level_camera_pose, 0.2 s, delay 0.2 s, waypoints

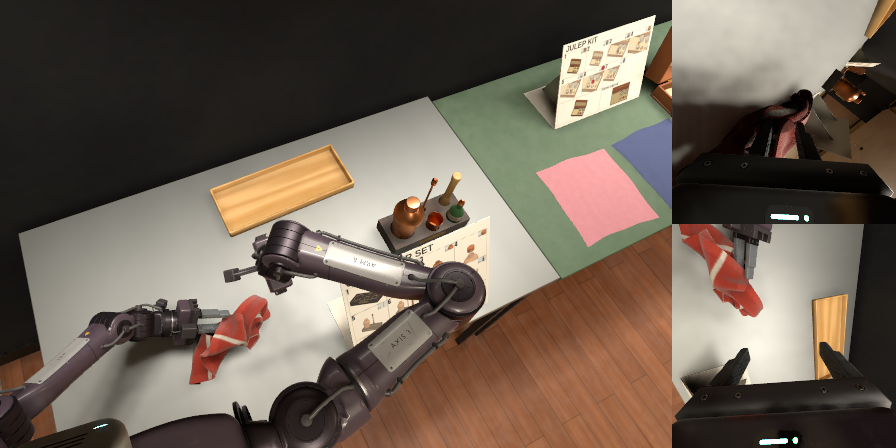R -94 990 421, -17 92 36, -38 -39 84, 100. L -223 1215 357, 89 41 19, 23 -78 59, 32. Base. Camera 1260, 5 88 47, 100 -6 0
R477748355483592536462461584100 L444804339589541519523422559032 B500500500

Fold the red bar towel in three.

L444804339589541519523422559000
